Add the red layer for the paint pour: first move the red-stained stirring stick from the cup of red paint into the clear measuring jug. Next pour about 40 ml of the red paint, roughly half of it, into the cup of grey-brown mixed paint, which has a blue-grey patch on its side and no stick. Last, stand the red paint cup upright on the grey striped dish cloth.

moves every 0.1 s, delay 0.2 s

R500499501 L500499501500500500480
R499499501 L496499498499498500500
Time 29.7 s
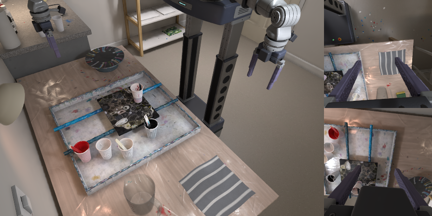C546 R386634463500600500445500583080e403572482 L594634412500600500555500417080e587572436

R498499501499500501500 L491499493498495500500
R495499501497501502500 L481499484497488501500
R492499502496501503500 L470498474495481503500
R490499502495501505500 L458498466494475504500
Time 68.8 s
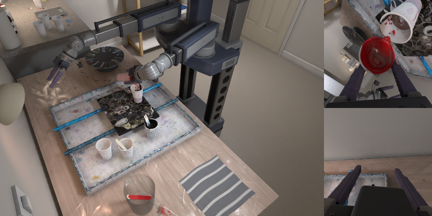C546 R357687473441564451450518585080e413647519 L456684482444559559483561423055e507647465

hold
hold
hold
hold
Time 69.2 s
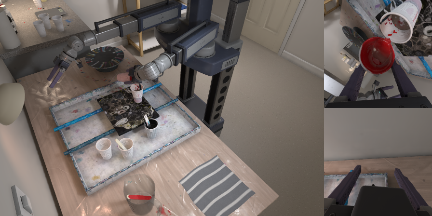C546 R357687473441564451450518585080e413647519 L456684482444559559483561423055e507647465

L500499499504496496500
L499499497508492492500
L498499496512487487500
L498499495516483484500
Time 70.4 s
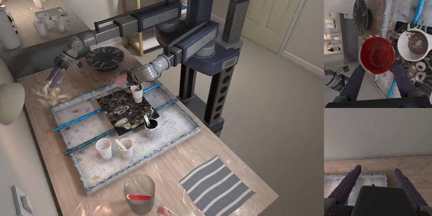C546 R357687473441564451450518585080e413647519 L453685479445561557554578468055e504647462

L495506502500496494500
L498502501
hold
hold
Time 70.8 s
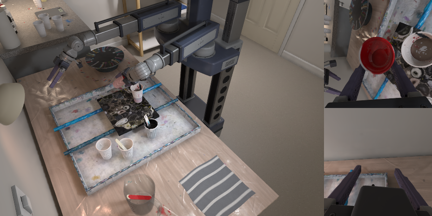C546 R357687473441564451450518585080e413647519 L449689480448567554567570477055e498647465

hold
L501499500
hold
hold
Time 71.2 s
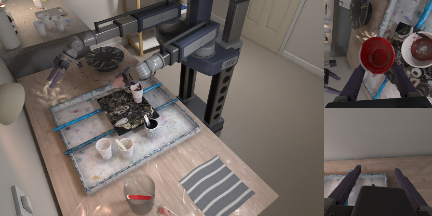C546 R357687473441564451450518585080e413647519 L449689480448567553567570477055e498647465

hold
hold
hold
hold
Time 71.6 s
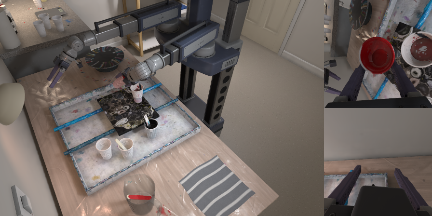C546 R357687473441564451450518585080e413647519 L449689480448567553567570477055e499647465

hold
R500498501 L500498500
R500492501e500494500 L500492500e499494499
R500484500e500485500 L500484501e499485500
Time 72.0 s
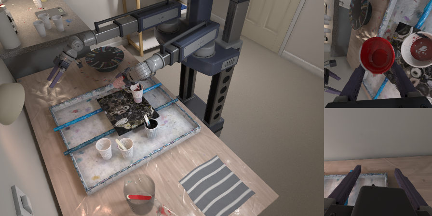C546 R357687473441564451450518585080e413647519 L449689480448567553567570477055e499647465

R501475500e501478500 L500475501e500478499
R501470500e503476501 L500470501e501476498
R500469501e503476502 L501469500e501476498
R500470500e501476501 L501470500e501476498
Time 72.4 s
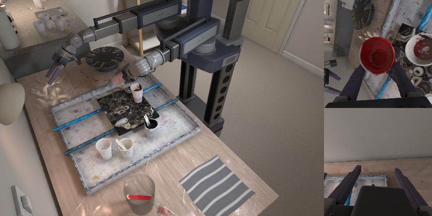C546 R357681473440564451450518585080e413642519 L449682480448566554567571477055e499642465

R500475501e500477500 L500475500e499477500
R500482500e498479498 L500482501e498479501
L500491501
R500497500
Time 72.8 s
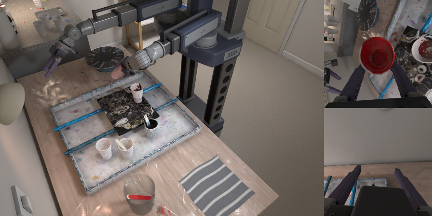C546 R357670473440564451450518585080e414632520 L449672480448566554567571477055e499632464

L500500500
hold
hold
hold
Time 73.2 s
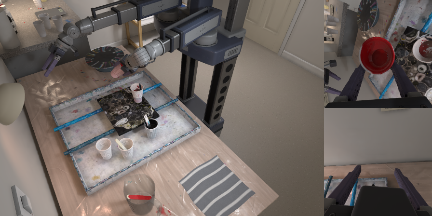C546 R357669473441564451450518585080e413629519 L449671480448567554567570477055e499629465

hold
hold
hold
hold
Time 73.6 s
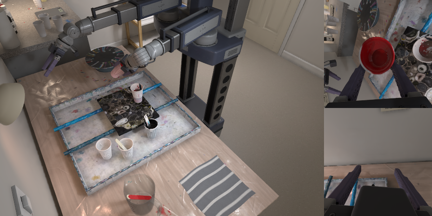C546 R357669473441564451450518585080e413629519 L449671480448567554567570477055e499629465

L497503501500498496500
L493508501499495492500
L488515502499491486500
L485519503499486481500
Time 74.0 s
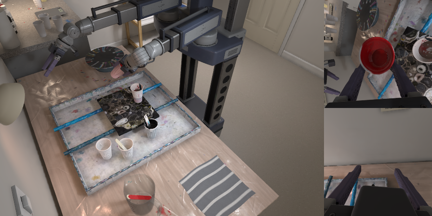C546 R357669473441564451450518585080e413629519 L448672480450568553570568478055e498629465

L485519499500482479500
L489516495501478480500
L494512489502476482500
L498510485503475484500
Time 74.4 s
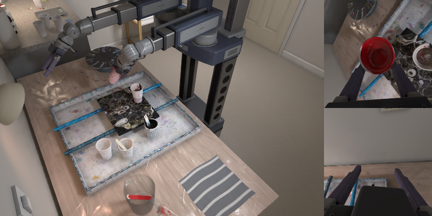C546 R357669473441564451450518585080e413629519 L442680480459580543588548495055e488629469

L500507482504474486500
L502505480505473488500
L505504478506473489500
L507502477507473490500
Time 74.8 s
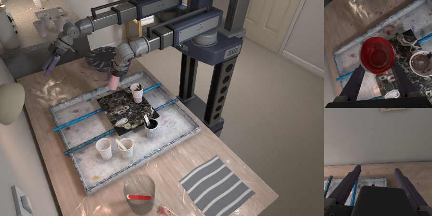C546 R357669473441564451450518585080e413629519 L441684474464587533592527529055e484629469

L510501476508472491500
L512501474508472492500
L516500468508472493500
L520499463507473495500
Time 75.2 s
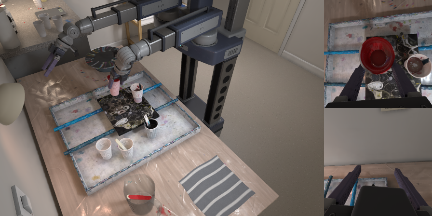C546 R357669473441564451450518585080e413629519 L444685464464589529576510564055e485629464

L526499456504477498500
L531499450501482499500
L535499448500486500500
L537500448500487500500
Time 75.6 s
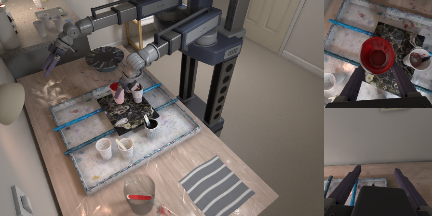C546 R357669473441564451450518585080e413629519 L453685448460589523550500587055e493629455

L538500450500487500500
L539500450499486500500
L541500451499487500500
L542500453500487500500
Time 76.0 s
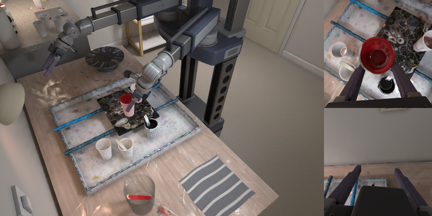C546 R357669473441564451450518585080e413629519 L468685427457589515532499595055e506629441

L543500454500487500500
L544500455500488500500
L546500456499488500500
L547500457500488500500
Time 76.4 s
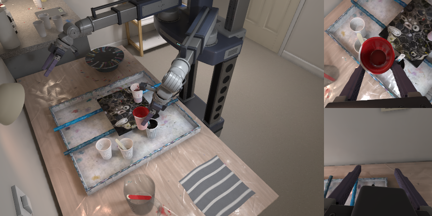C546 R357669473441564451450518585080e413629519 L486685408455589507514499599055e521629428

L548500459500488500500
L549500460500488500500
L550500461499489500500
L550499463499489500500
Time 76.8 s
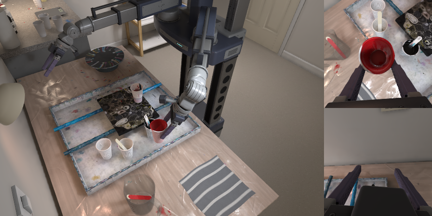C546 R357669473441564451450518585080e413629519 L505685390454589500498499600055e536629416

L553499464500489500500
L554500466500489500500
L555500468500490499500
L555499470499490499500
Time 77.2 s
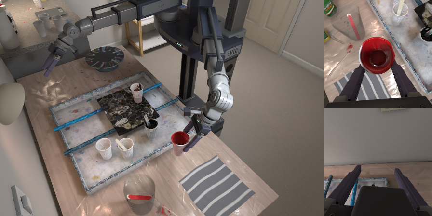C546 R357669473441564451450518585080e413629519 L526685375455589493482499598055e553629406

L555499472499490500500
L553499475500490500500
L547499480500491500500
L539499485500493500500
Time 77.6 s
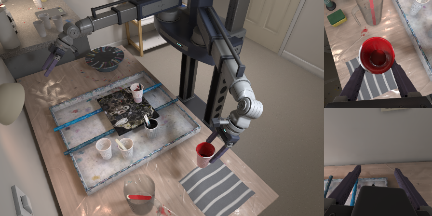C546 R357669473441564451450518585080e413629519 L548685363456589486469500595055e571629398

L527499491
L516499495500497500500
L507499498
L502499500
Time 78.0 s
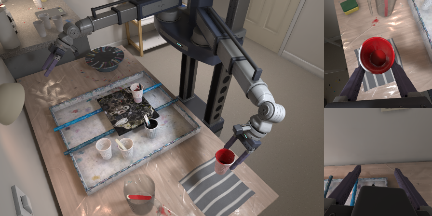C546 R357669473441564451450518585080e413629519 L563685357458589483461499592055e584629393

hold
hold
R500501501 L499500501
R500505501e501506500 L500505501e500506500
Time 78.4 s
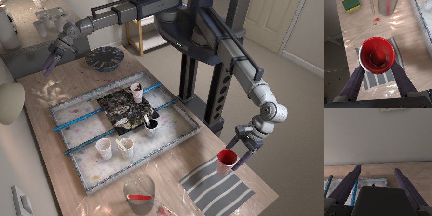C546 R357669473441564451450518585080e413629519 L564685356458589482460499591055e586629392

R500512501e501513500 L500511501e500513500
R500518501e500519500 L500518501e499519500
R499524501e499522499 L499524501e498522499
R499529501e497524498 L499529501e496524498
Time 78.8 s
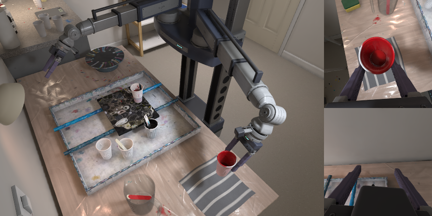C546 R357673473441564451450518585080e413631519 L564688356458589482460499592055e586631393

R499529501e498524498 L500528501e497524499
R500528501e499524499 L500528501e498524499
R500526501e500524500 L500526501e500524500
R500526501e500523500 L500527501e499523500
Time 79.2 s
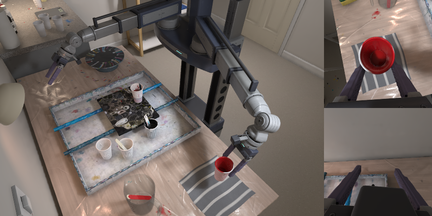C546 R357683473441565452450518585080e413641519 L564699357459590483460499592055e585641392

R500527501e500524499 L500528501e499524499
R500525501e500523500 L500526500e499523500
R500525501e500524500 L500526500e500524500
R500526501e500524500 L500527501e499524500
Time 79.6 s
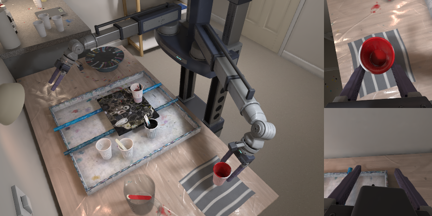C546 R357693473442566452450518585080e413651519 L564709357460590483460499592055e585651392

R500526501e499524499 L500527501e499524500
R499525501e500523499 L499526501e499523500
R499522501e501524501 L500523501e501524501
R500517501e502521501 L500517501e503521502
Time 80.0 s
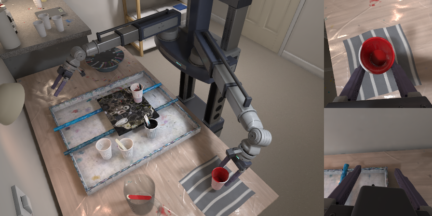C546 R357703473442565452450518585080e413661519 L564719356459590483460499592055e585661392

R500509501e502512501 L500509501e502512501
hold
hold
hold
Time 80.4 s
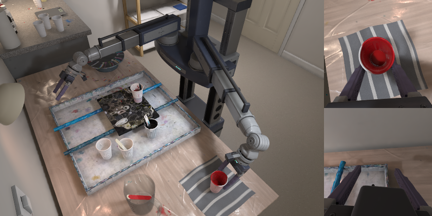C546 R357709473441564451450518585080e413669519 L564725357458589482460499592055e586669393

hold
L500499500500500500525
hold
hold
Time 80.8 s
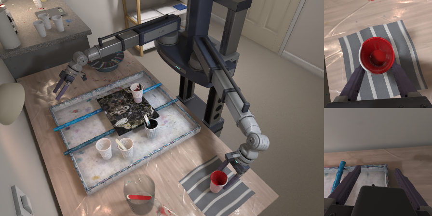C546 R357709473441564451450518585080e413669519 L564725357458589482460499592055e586669393

hold
hold
hold
hold
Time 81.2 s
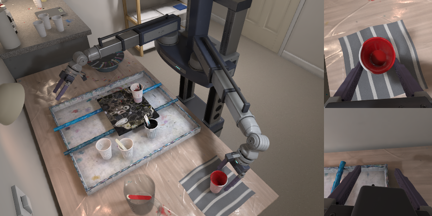C546 R357709473441564451450518585080e413669519 L564725356458589482460499592072e586669392

hold
L500498501
L501497502499501501500
L504495503498501503500
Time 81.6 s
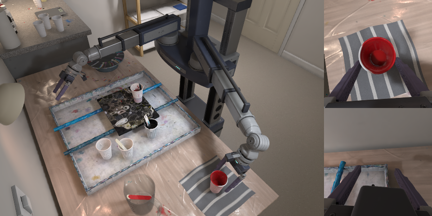C546 R357709473441564451450518585080e413669519 L564725356458589482460499592080e586669392

L508491504496501506500
L511487506495500509500
L514483507495500512500
L516480508495500513500
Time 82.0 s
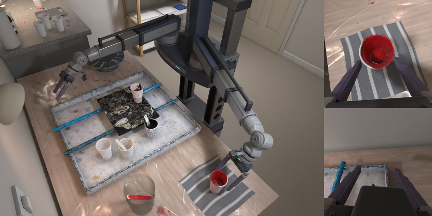C546 R357709473441564451450518585080e413669519 L566723357453586479461500592080e589669394

L517478507494500514500
L517476508494500514500
L516474508494500514500
L516474508494500514500
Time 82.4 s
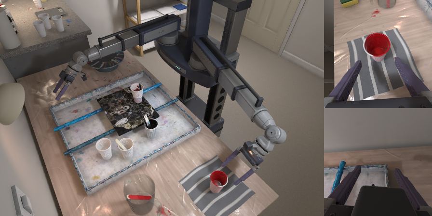C546 R357709473441564451450518585080e413669519 L573715360438574473461500592080e602669400

L514475507494500513500
L512478506495500511500
L508484504497500508500
L505489503498500505500
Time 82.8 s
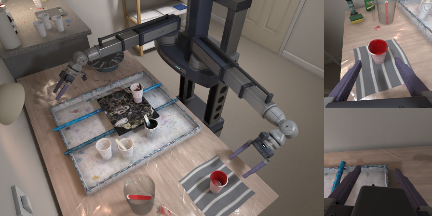C546 R357709473441564451450518585080e413669519 L579706363426559468460500592080e614669406

L502494502
hold
hold
hold
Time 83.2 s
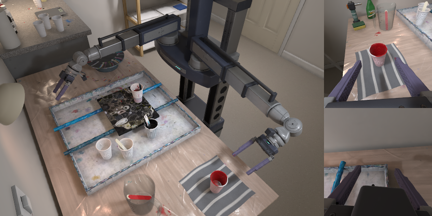C546 R357709473441564451450518585080e413669519 L581703364422553466460500592080e619669408

hold
hold
hold
hold
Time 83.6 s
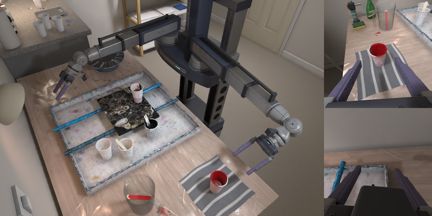C546 R357709473441564451450518585080e413669519 L581703364422553466460500592080e619669408

hold
hold
hold
hold
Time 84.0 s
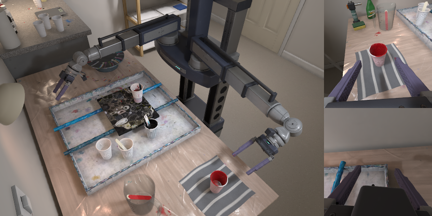C546 R357709473441564451450518585080e413669519 L581703364422553466460500592080e619669408

hold
hold
hold
hold
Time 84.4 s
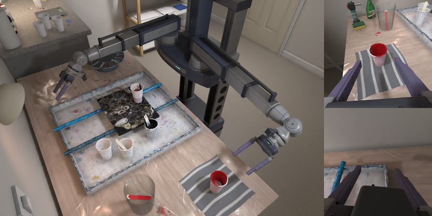C546 R357709473441564451450518585080e413669519 L581703364422553466460500592080e619669408

done
